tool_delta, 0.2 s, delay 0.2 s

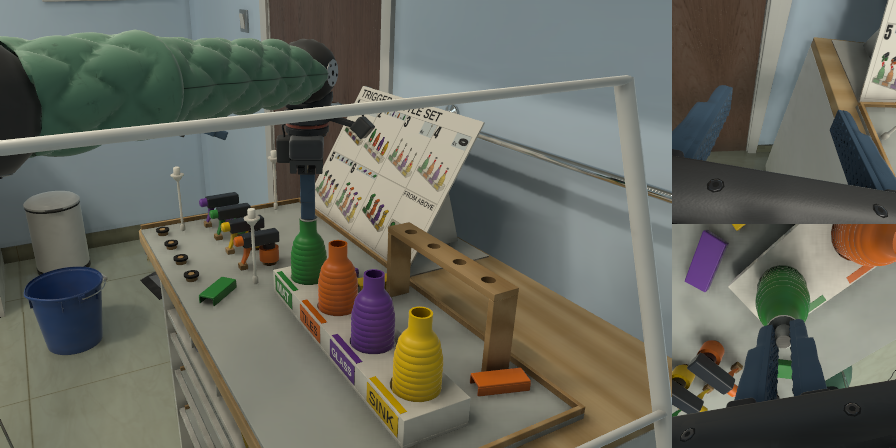R -44 333 876, -1 100 -1, 1 -1 -100, 11. L -280 347 1449, 89 41 22, 24 0 -97, 78. Base. Camera 498, 0 38 93, 100 0 0

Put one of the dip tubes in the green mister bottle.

R500500501500500500523 L500500500500500500500
